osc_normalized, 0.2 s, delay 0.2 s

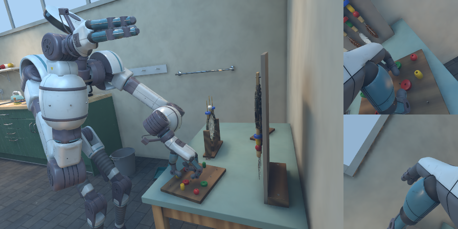R 739 -226 596, 73 68 3, 68 -73 -9, 119, tips 21 -14 152, 30 130 154, 6 130 155. L 729 -42 37, 0 0 -100, -99 -17 0, 22, tips 24 -29 133, 25 -88 135, 9 -55 93. Base. Camera 1161 -660 501, -58 77 -25, 81 57 -13

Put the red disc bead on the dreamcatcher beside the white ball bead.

[0.000, 0.000, 0.000, 0.000, 0.000, 0.000, -1.00, 0.000, 0.000, 0.000, 0.000, 0.000, 0.000, 0.000, 0.000, 0.000, 0.003, -0.004, -0.029, 0.000, 0.000, 0.000, 0.63, 0.000, 0.000, 0.000, 0.000, 0.000, 0.000, 0.000, 0.000, 0.000, 0.000, 0.000, 0.000]
